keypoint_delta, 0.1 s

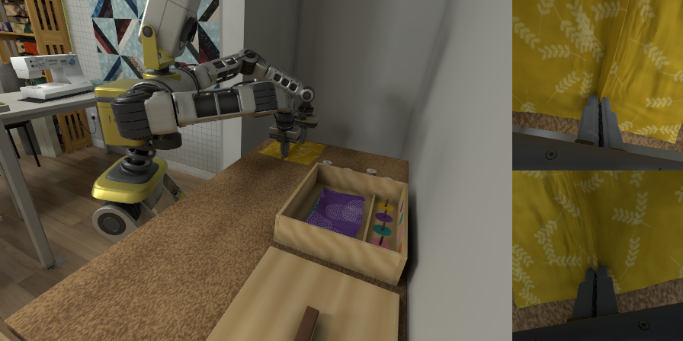R 136 426 1022, 10 98 19, 88 0 -48, 2. L 230 428 1194, 0 100 0, -88 0 48, 2. Base. Camera 1241, 2 44 90, 100 -5 0

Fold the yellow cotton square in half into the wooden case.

R501501500503501496495501501 L500502500504500499496500503 B500500500
